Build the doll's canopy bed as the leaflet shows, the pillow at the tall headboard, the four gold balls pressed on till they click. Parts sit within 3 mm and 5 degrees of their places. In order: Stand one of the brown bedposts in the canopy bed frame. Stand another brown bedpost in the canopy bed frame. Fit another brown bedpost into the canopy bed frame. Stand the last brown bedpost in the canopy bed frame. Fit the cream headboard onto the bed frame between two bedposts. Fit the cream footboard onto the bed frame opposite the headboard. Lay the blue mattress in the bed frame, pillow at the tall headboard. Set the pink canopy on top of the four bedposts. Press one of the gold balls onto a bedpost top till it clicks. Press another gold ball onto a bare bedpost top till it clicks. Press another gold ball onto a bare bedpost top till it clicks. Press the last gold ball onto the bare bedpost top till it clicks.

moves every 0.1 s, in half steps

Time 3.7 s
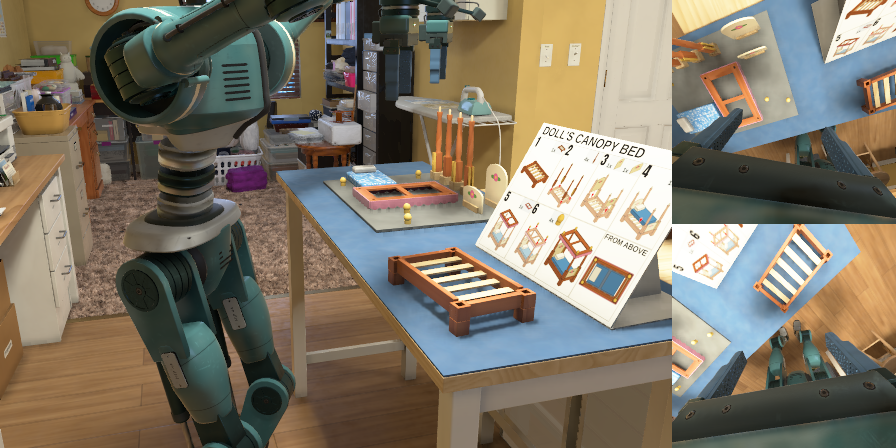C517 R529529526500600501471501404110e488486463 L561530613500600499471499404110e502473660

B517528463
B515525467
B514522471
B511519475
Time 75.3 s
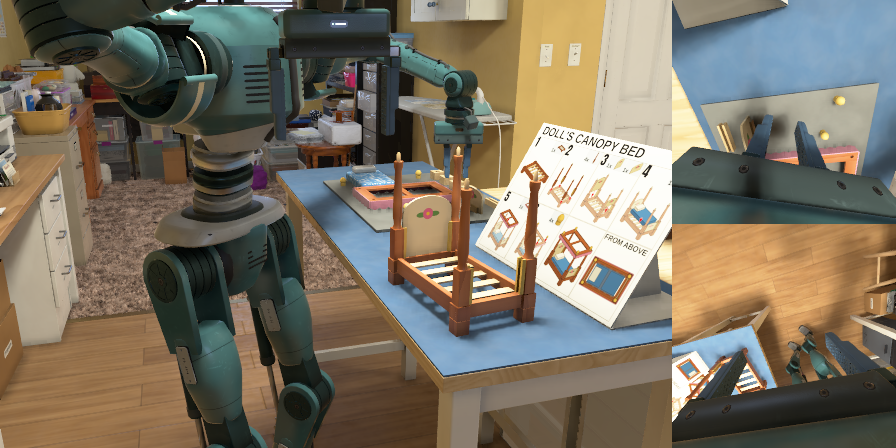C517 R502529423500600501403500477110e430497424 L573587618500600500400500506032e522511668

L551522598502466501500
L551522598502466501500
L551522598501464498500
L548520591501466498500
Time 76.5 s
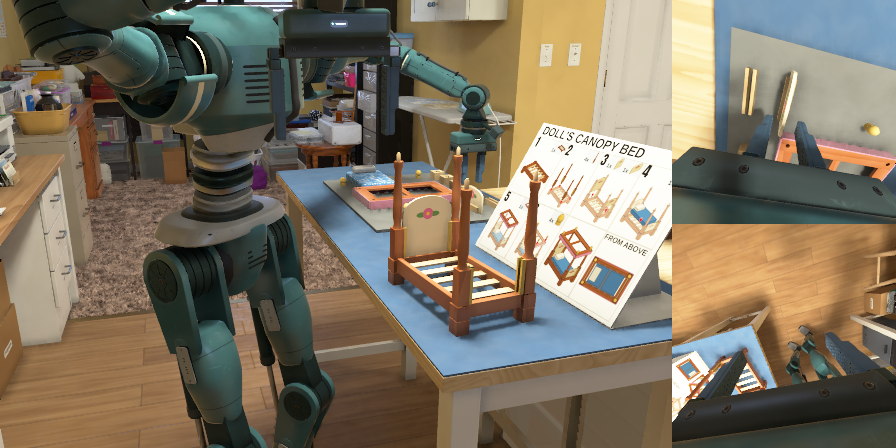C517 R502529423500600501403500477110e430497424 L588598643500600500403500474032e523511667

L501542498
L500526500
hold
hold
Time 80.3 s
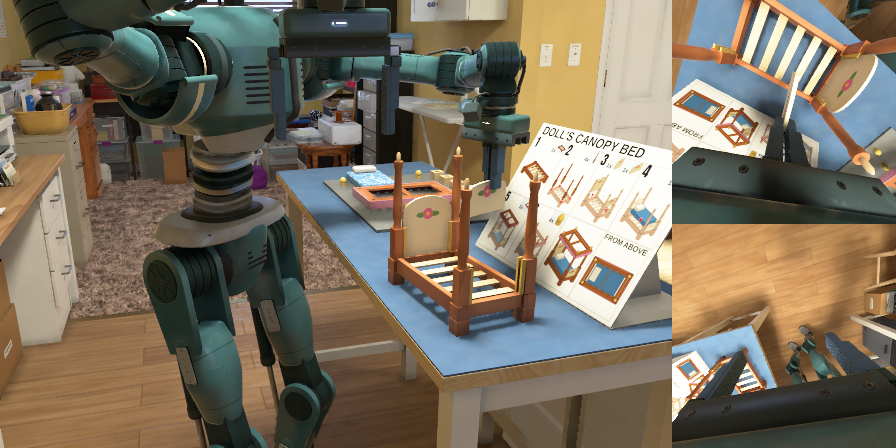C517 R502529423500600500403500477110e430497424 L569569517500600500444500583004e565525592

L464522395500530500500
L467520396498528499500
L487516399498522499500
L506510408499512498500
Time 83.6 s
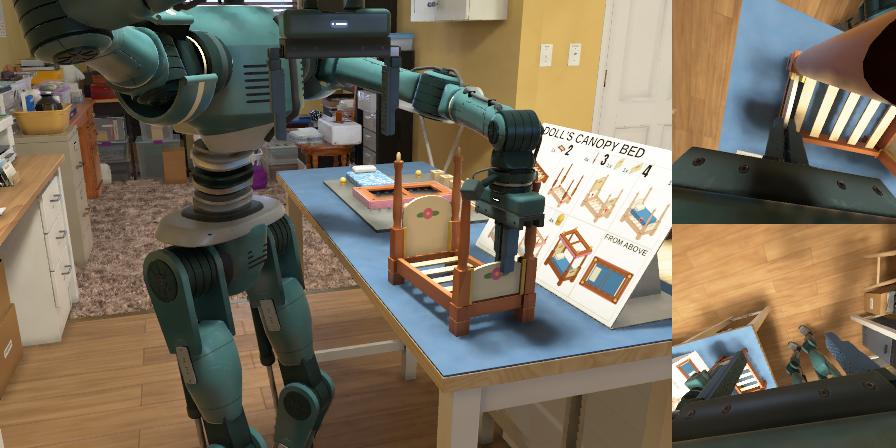C517 R502529423500600501403500477110e430497424 L567592480499600500463500593004e550532553

L500506500
hold
hold
L500504500500500500518
L500498500
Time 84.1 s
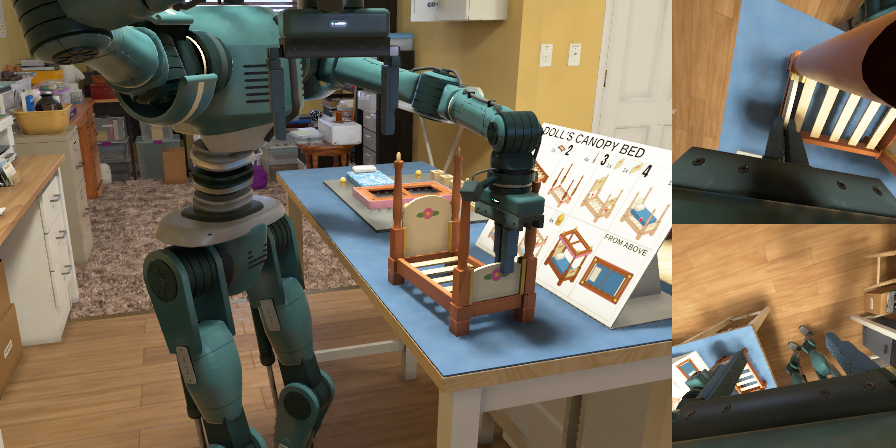C517 R502529423500600501403500477110e430497424 L566593480499600500463500593009e550532553

L500466500
L500426500
L497410505
L492416516499498502540
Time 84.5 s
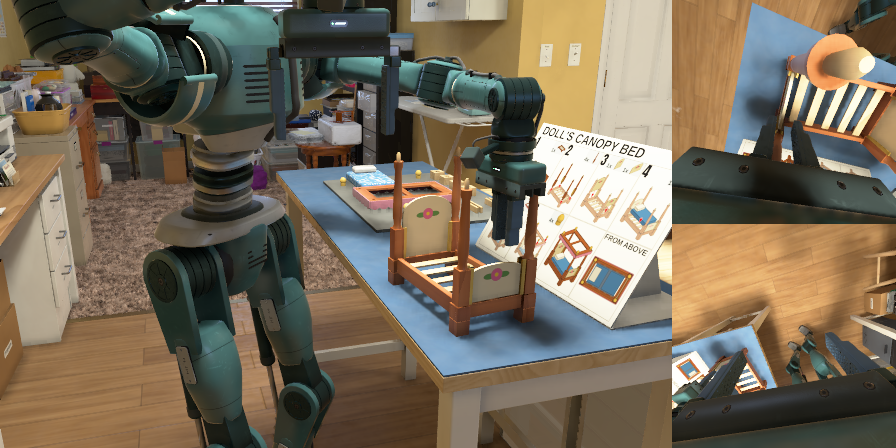C517 R502529423500600501403500477110e430497424 L566578481499600499463500593026e552527555

L477442548501492502540e535478555
L460468580502488501540e546494585
L452482597500486500540e544506599
L449484600499486502540
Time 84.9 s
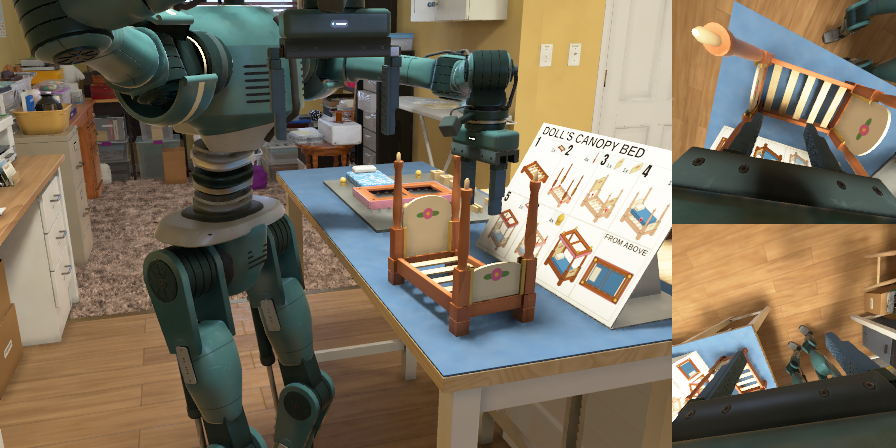C517 R502529423500600501403500477110e430497424 L558571497500600499455501589062e560525570

L449486600501486502540
L447486598501486502500
L447484598501486502500
L449484598502486501500
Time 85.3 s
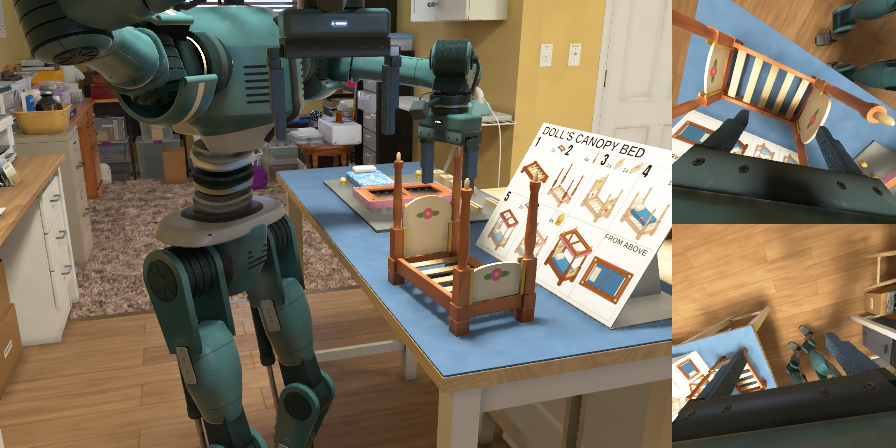C517 R502529423500600501403500477110e430497424 L548567518500600499446501584097e565526589

L449484598502486501500
L449484598501486502500e501480581
L449484598501486502500e498466584
L453484599501484502500e492472585
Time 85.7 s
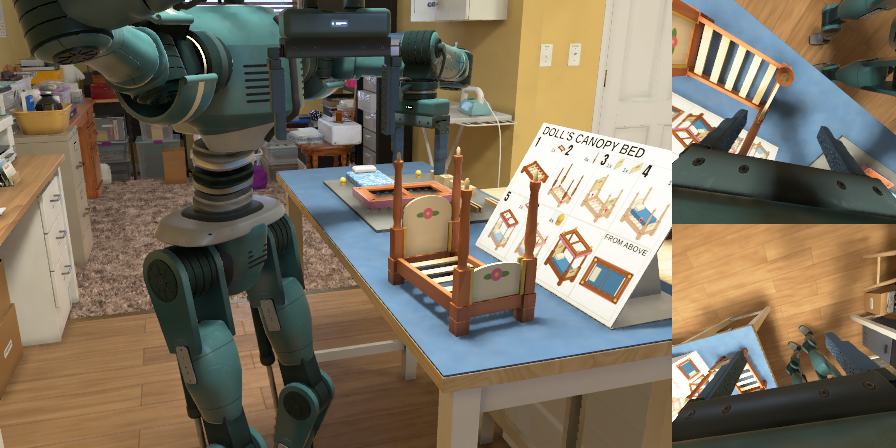C517 R502529423500600501403500477110e430497424 L537564539500600499438501578098e565523606

L469488603501484502500e482484599
L493490606501484502500
L522494603501484502500
L547498597501486502500
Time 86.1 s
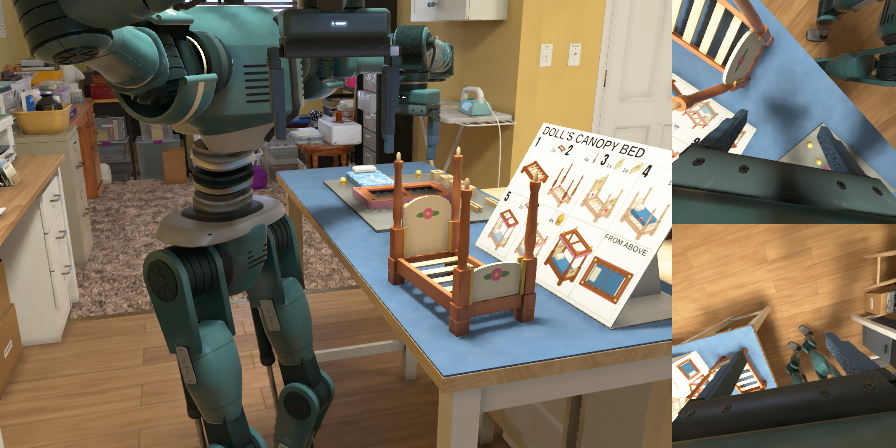C517 R502529423500600501403500477110e430497424 L538562561500600499429501570098e559520630

L558504594501486502500
L558512592502486501500
L550528592502486499500
L541544589501486498500
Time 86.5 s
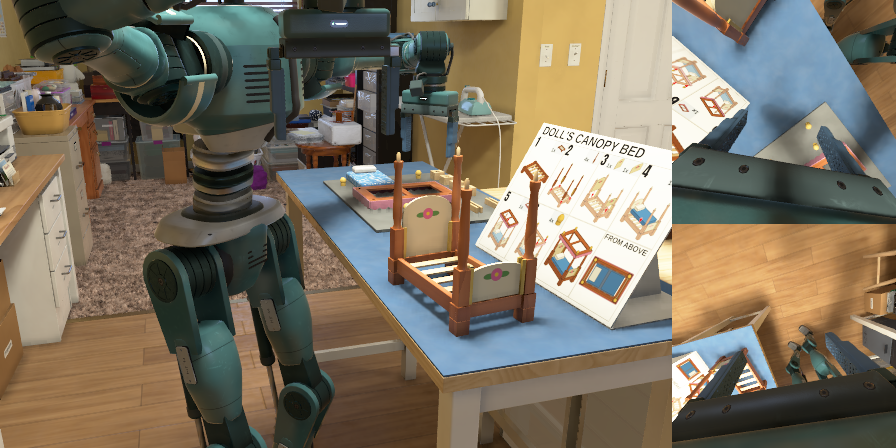C517 R502529423500600501403500477110e430497424 L550566580499600499422500563098e544517653

L533560587500484500500
L528566584500486500500
L526570583502486501500
L523564576502486499500
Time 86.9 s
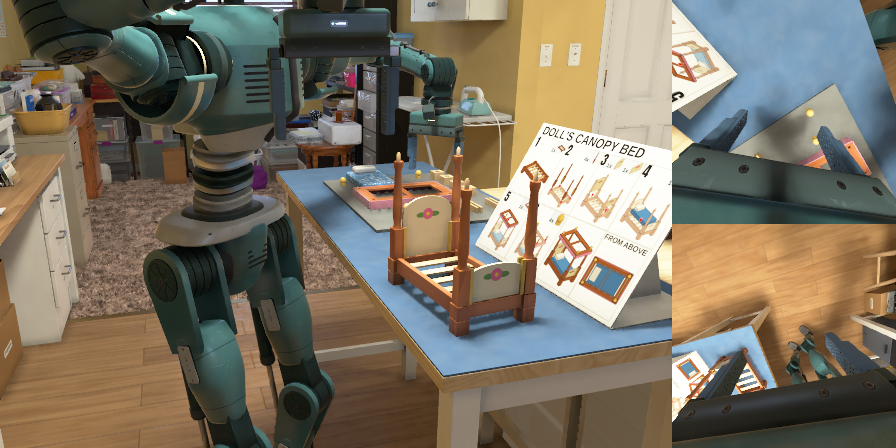C517 R502529423500600501403500477110e430497424 L556580598499600499416499554098e528513665

L514540549501492498500
hold
hold
L501500498
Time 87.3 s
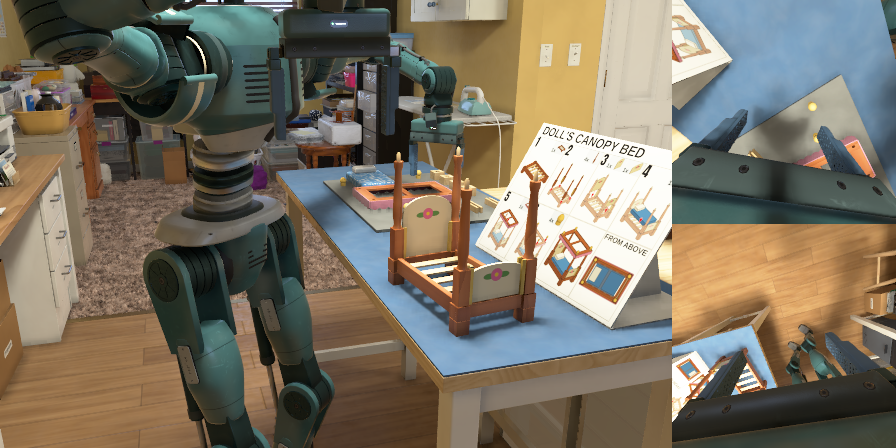C517 R502529423500600501403500477110e430497424 L557583602500600499415500552098e523511667

B500500501
B502495509
B507487524
B511479538
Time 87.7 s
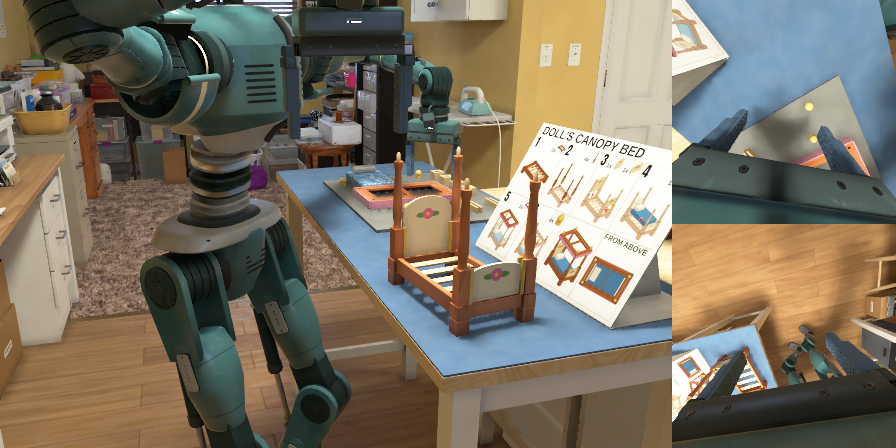C517 R507529422500600500404500473110e434497421 L555584604500600499412500548098e520511667

B513476545
B512477542
B509484530
L499500502 B504493513
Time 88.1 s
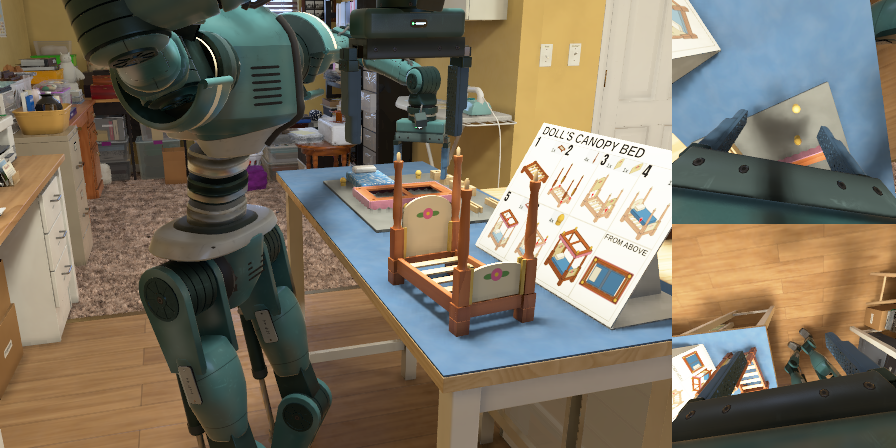C517 R521530419500600501407500463110e449497410 L549583605500600499408500539098e506511664

hold
hold
hold
hold
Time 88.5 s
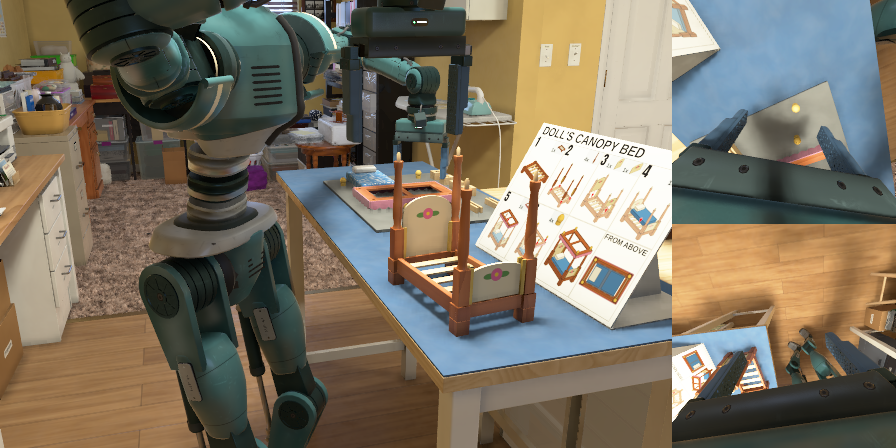C517 R521529419500600501407500463110e450497410 L549583605500600499408500539098e506511664

hold
hold
hold
L489504543500494500500
L480506584500488500500
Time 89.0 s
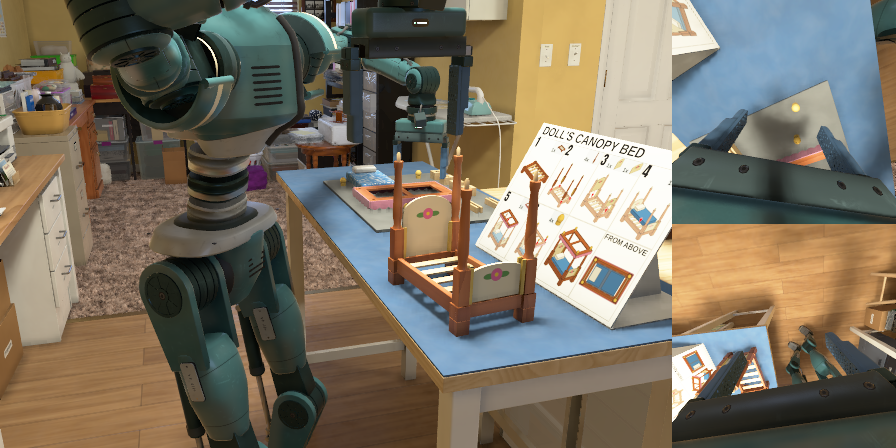C517 R521530419500600501407500463110e450497410 L548584608500600499407500537098e503510665

L475506603500484500500
L475508603500484500500
L475508601500484500500e423468500
L475508601500484500500e428476498
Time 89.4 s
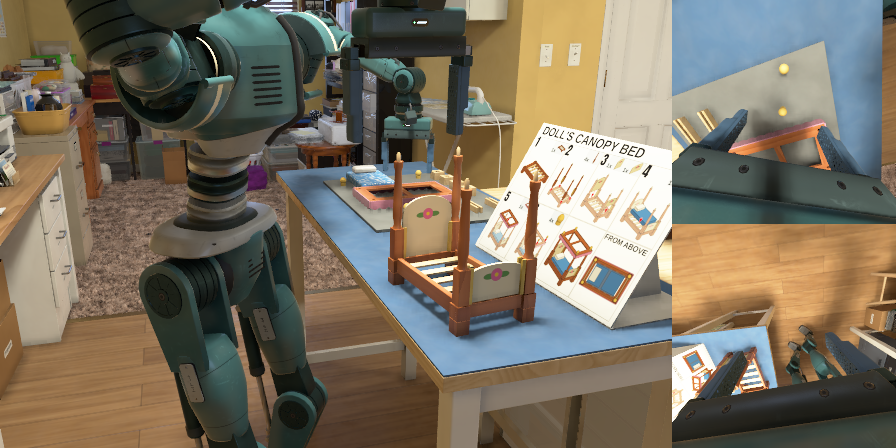C517 R521529419500600501407500463110e450497410 L543585630500600499404500526098e485501667

L475508601500484500500e439480494
L475508603502484501500e450482493
L475508603502484501500e458486493
L475508601502484501500e464492495
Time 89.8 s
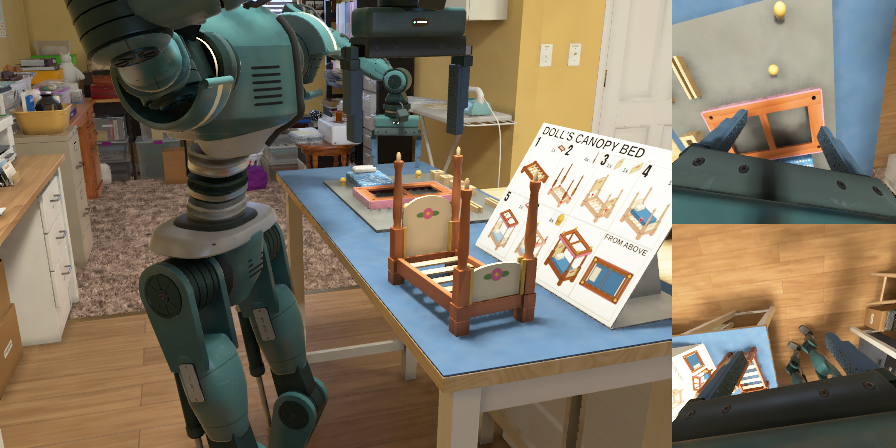C517 R521529419500600501407500463110e450497410 L539587651500600499401500515098e473497666

L475508601502484501500
L475508601500484500500
L475508601500484500500
L475508601502484501500
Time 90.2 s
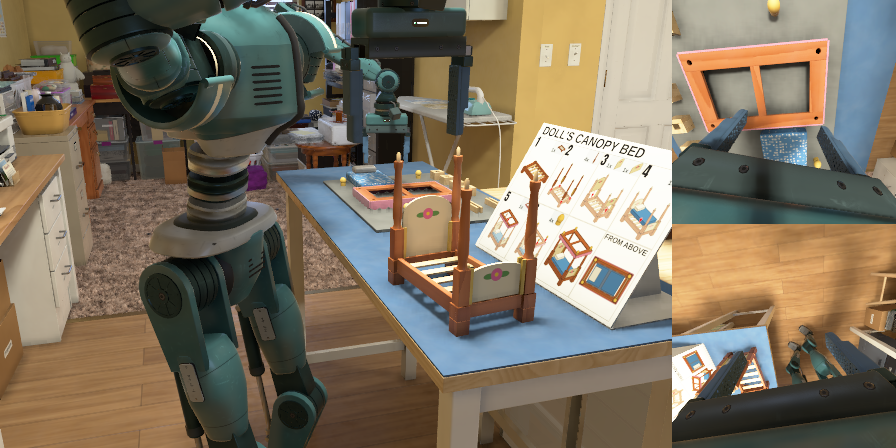C517 R521529419500600501407500463110e450497410 L534589673500600499400500503098e469497665

L475508601502484501500
L475508601502484501500
L475508601502484501500
L475508601500484500500
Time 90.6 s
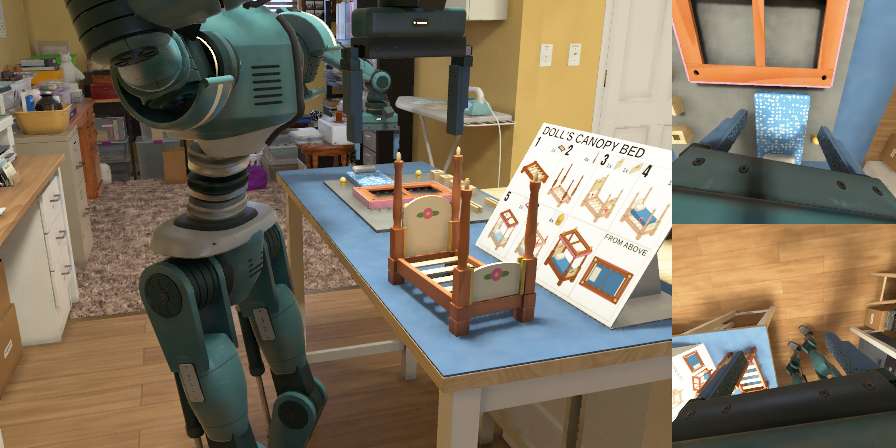C517 R521529419500600501407500463110e449497410 L529591695500600500400500491098e469500666

L475508601500484500500
L475508601502486501500
L475508601502486501500
L477506595502484501500
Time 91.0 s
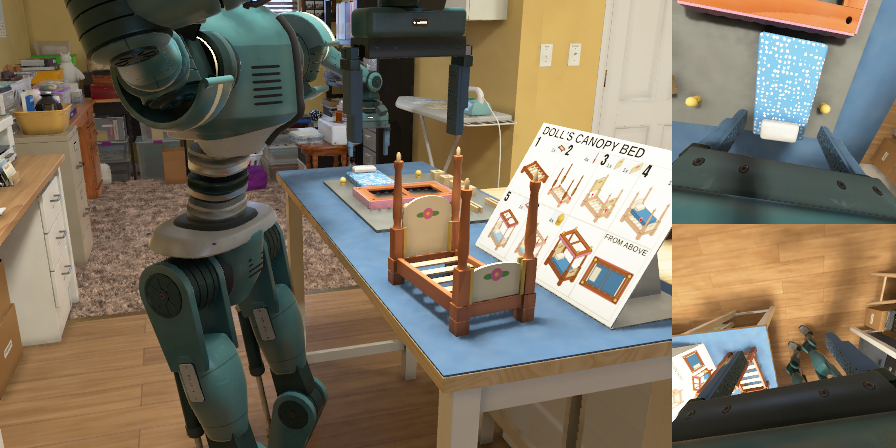C517 R521529419500600501407500463110e449497410 L524592717500600499402500480098e475508668

L487504559
L496502522
L499500502
hold
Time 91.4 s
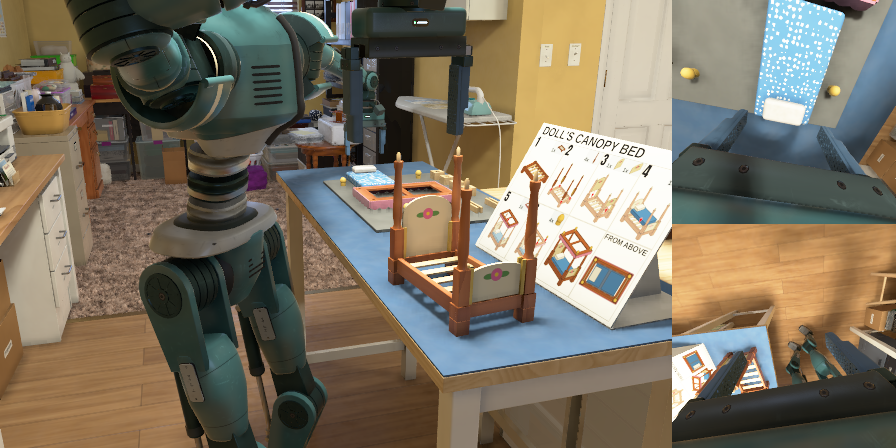C517 R521529419500600501407500463110e449497410 L522593724500600500403500476098e480511668

L500502500
L500520500501498498500
L501536498
L502544499
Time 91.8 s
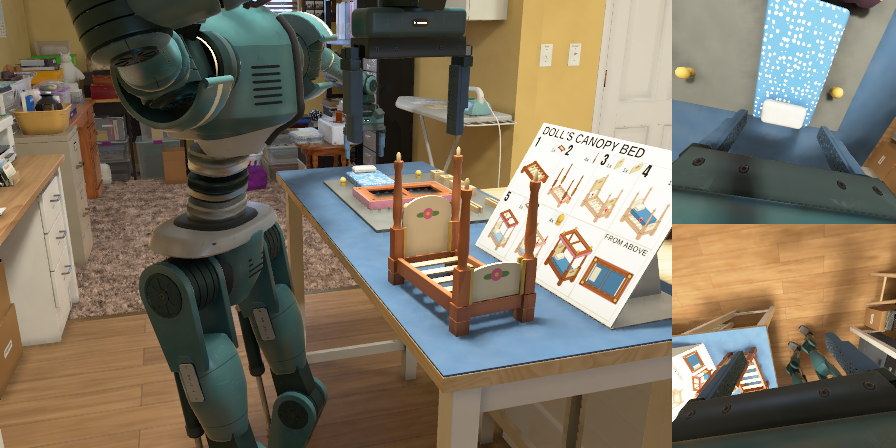C517 R521529419500600501407500463110e450497410 L522597724501600500403501475098e480513668

L502542499
L500540500
L500536500
L502524501
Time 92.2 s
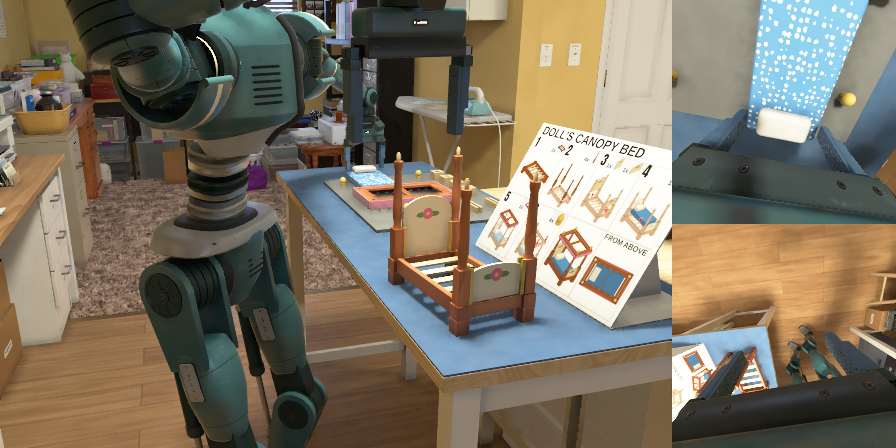C517 R521529419500600501407500463110e450497410 L522606724501600500403501475098e483518668

hold
hold
L498498499502500501460
L498500499502500501460
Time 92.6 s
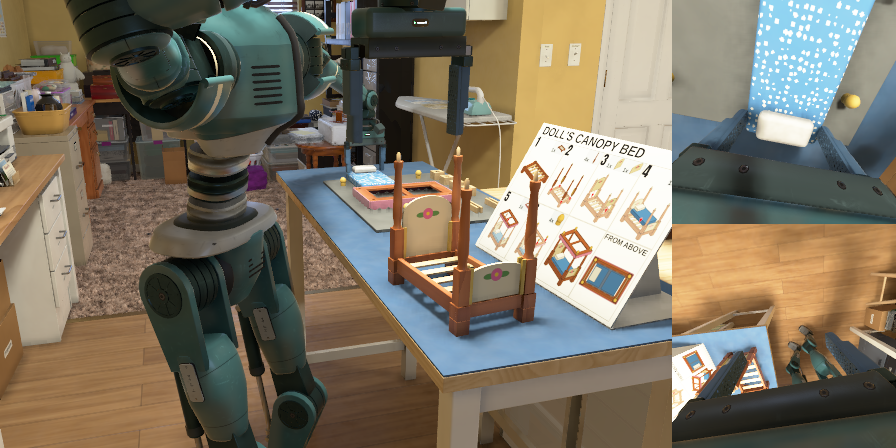C517 R521529419500600501407500463110e450497410 L522607724501600501403501475096e483519668

L500500500500500500460
L500500500498500499460
L500500500500500500460
L500500500500500500460
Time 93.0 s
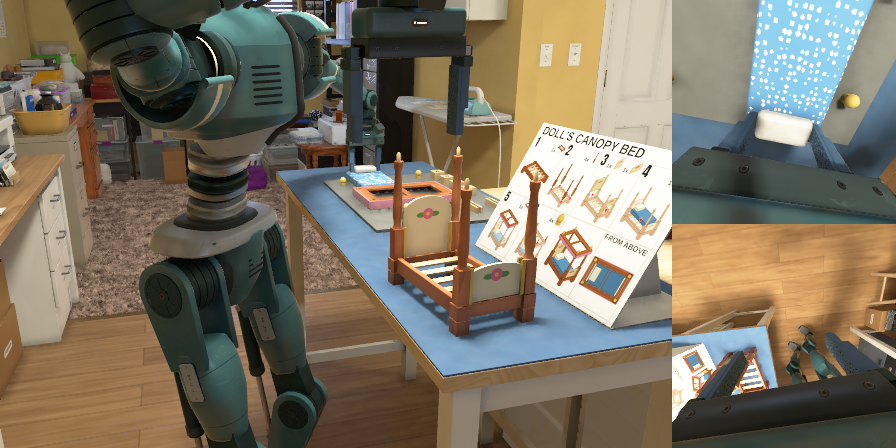C517 R521529419500600501407500463110e450497410 L522607724501600501403501475071e483519668

L500500500500500500490
L500500500500500500490
L500500500500500500490
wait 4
L502466494
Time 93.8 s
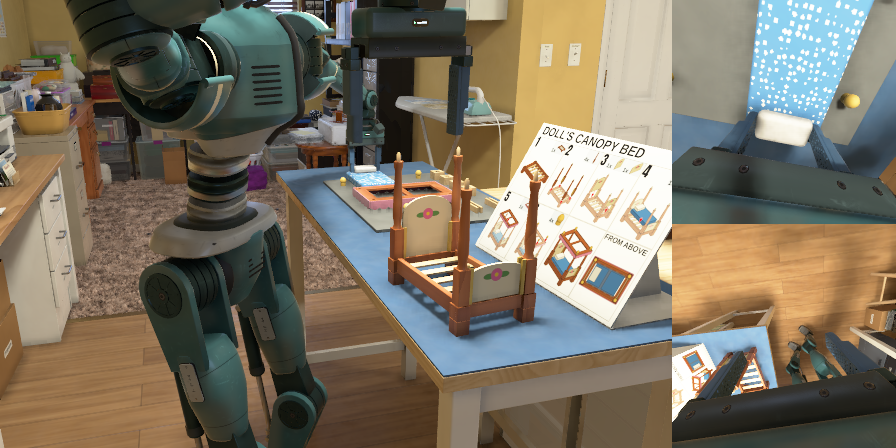C517 R521529419500600501407500463110e450497410 L522607724501600501403501475071e483519668

L503432482
L509428451500498500500
L517444420
L523452405
